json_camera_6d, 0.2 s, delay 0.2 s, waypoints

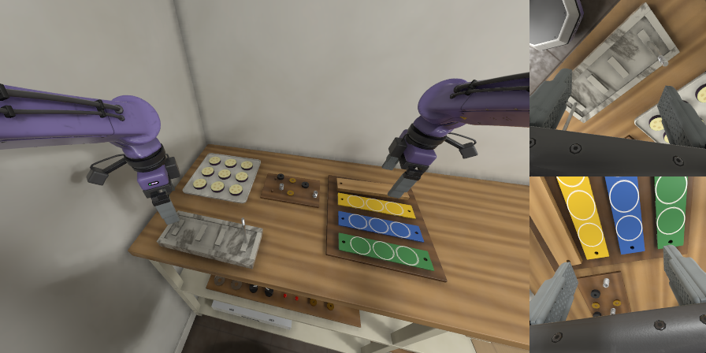R 341 5 541, -5 68 73, -25 70 -67, 94. L -230 61 488, 0 73 68, -41 -62 67, 94. Base. Head -3 43. Camera 1447, 0 -73 -68
{"right": {"position": [0.341, 0.005, 0.541], "rotation": [0.966, 0.220, -0.133, -0.251, 0.698, -0.671], "gripper": 0.094}, "left": {"position": [-0.230, 0.061, 0.488], "rotation": [-0.913, 0.278, -0.298, -0.407, -0.623, 0.668], "gripper": 0.094}, "base": [0.000, 0.000, 0.000], "head": [-0.052, 0.749]}

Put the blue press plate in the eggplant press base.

{"right": {"position": [0.360, 0.013, 0.529], "rotation": [0.969, 0.163, -0.186, -0.248, 0.659, -0.710], "gripper": 0.094}, "left": {"position": [-0.230, 0.062, 0.489], "rotation": [-0.913, 0.278, -0.298, -0.407, -0.622, 0.668], "gripper": 0.094}, "base": [0.000, 0.000, 0.000], "head": [-0.052, 0.749]}
